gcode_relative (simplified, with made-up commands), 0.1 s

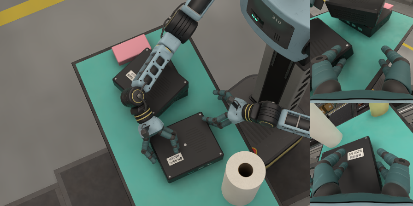R 617 77 66, 9 83 -55, 88 -33 -36, 70, tips 19 -43 131, 19 43 131, -19 45 131, -19 -43 131. L 381 52 51, 41 -75 -52, -88 -48 0, 90, tips 19 53 131, 19 -53 131, -19 -47 132, -19 53 131. Camera 871 527 1723, -19 -34 -92, -79 61 -7

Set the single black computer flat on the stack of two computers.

T1 G91 G1 X-2.1 Y0.6 Z-0.1 A-0.4 B0.0 C0.1 S69.6
T1 M100 (middle) 0.0 -1.3 -1.1
T2 G91 G1 X-4.3 Y2.1 Z8.0 A0.0 B0.0 C0.0 S89.6
T2 M100 (middle) 0.0 -1.0 -0.5
